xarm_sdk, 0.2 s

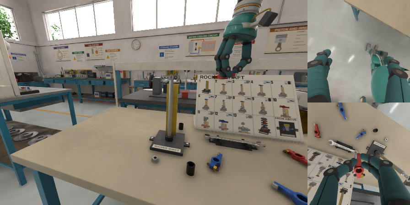R 585 -194 279, -1 10 -100, -25 96 10, 5, tips 0 -11 145, 12 10 146, -12 12 147. L 271 381 343, 0 1 -100, 16 -99 -1, 126, tips 0 75 145, 12 -74 147, -12 -74 147. Base. Head 5 15. Camera 201 8 281, 96 8 -26, 9 -100 0
right.set_servo_cartesian([585.2, -193.6, 278.6, 174.3, 0.6, -165.7])
right.set_gripper_position(34)
right.move_thumb(0.0, -10.9, 144.7)
right.move_index(11.5, 10.1, 146.0)
right.move_middle(-11.5, 12.3, 146.7)
left.set_servo_cartesian([271.5, 380.8, 343.5, -179.3, 0.0, 9.2])
left.set_gripper_position(850)
left.move_thumb(0.0, 75.1, 145.4)
left.move_index(11.5, -74.0, 146.6)
left.move_middle(-11.5, -74.0, 146.6)
base.move(0.0, 0.0, 0.0)
head.move(4.9, 14.9)

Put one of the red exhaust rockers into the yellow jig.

right.set_servo_cartesian([593.5, -149.3, 298.8, 174.8, 4.1, -144.0])
right.set_gripper_position(0)
right.move_thumb(0.0, 16.1, 128.7)
right.move_index(11.5, -11.3, 134.7)
right.move_middle(-11.5, -11.8, 135.0)
left.set_servo_cartesian([271.2, 380.9, 343.5, -179.4, -0.1, 9.2])
